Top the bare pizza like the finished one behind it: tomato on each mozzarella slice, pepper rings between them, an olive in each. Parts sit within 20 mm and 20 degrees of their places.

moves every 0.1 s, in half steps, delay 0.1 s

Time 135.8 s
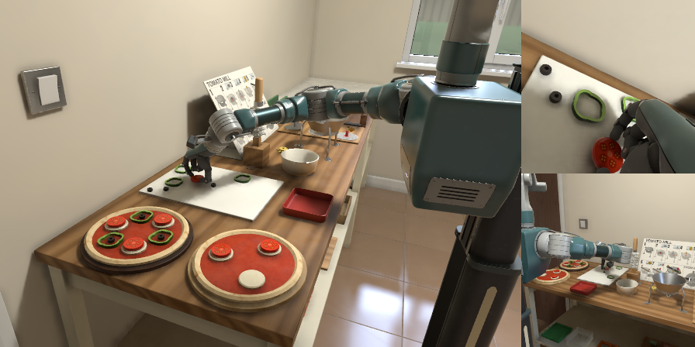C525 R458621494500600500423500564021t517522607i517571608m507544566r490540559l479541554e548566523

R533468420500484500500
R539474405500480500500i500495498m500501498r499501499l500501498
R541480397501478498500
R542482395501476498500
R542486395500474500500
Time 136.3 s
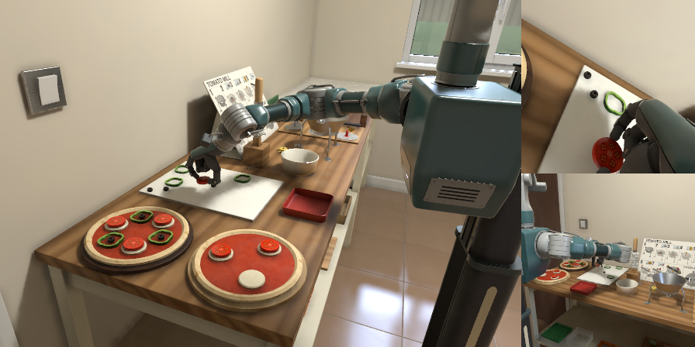C525 R466614474500600500415500553021t517522607i517571608m507544563r490542556l478542551e545565521

R542490395500474500500r500501499
R544494396500474500500
R542494395500472500500
R542496395500470500500
R542496395501470498500
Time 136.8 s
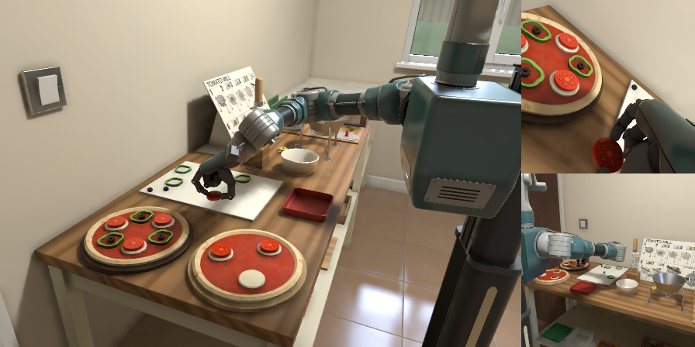C525 R476611447500600500405499531021t517522607i517571608m507545562r490543556l478542551e538566514

R542498395501472498500
R543500396500472500500e465516445
R543502396498474499500
R543502396498474499500
R542504395500476500500
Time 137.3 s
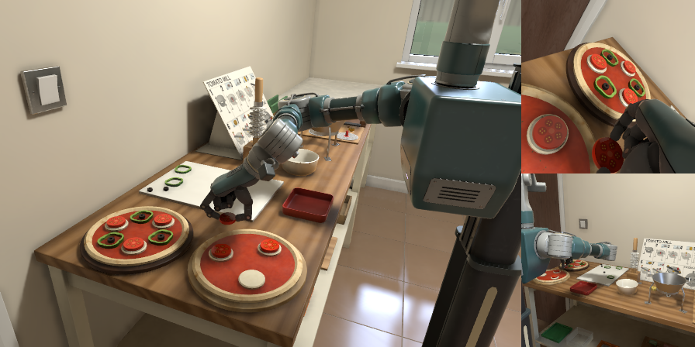C525 R487611421500600500400500506021t517522607i517571608m507545562r490543556l478542551e528568501

R542508395500476500500
R541512397500478500500
R540514403500480500500e478518424
R533518420500486500500
R524524440498490499500
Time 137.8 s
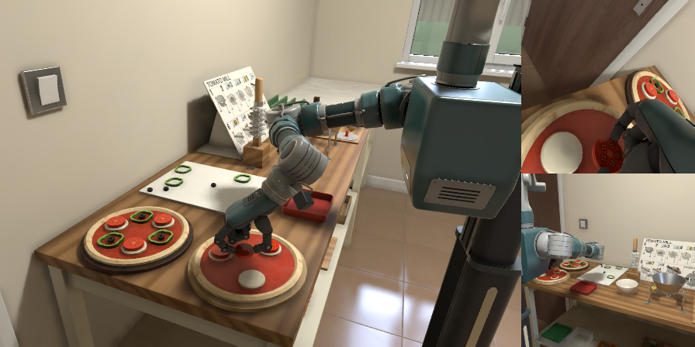C525 R498613395500600500401500485021t517522607i517571608m507545562r490543556l478542551e520571481

R515528467498494499500
R507528487
R502520499
R500514500
hold
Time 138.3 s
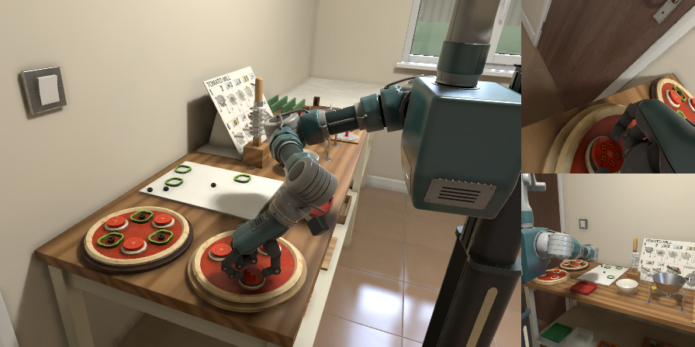C525 R501620386500600500402500481021t517522607i517571608m507545562r490543556l478542551e519575475

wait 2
Rt500502499i500498499
R502496499t500499500i500499500
R502492499i500501500
R502486499t500498500i500502500
R502478499t500498500i500503500
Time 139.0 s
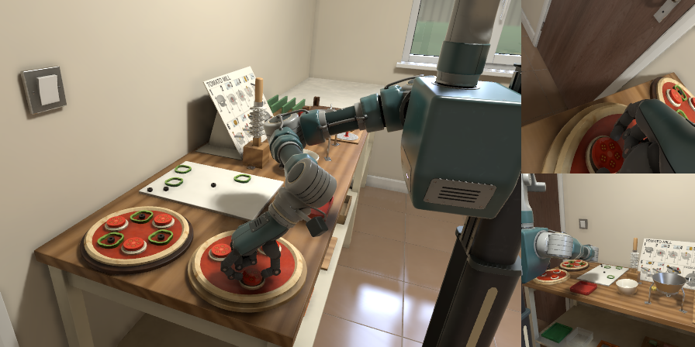C525 R501620387500600500402500481022t517521607i517571608m507545562r490543556l478542551e519575475

R499468502t499497500i499503500m500500501r500500501
R488464522502500501500t498492504i498508504m500499505r500499502l500499501
R473466547502502501500t498488511i498513512m500498507r500498506l501498505e507482545
R461474572500504500500t499490512i499512513m500498508r500499504l500498504e517484570
R450480590500504500500m500500506r500499507l501498506e526484589
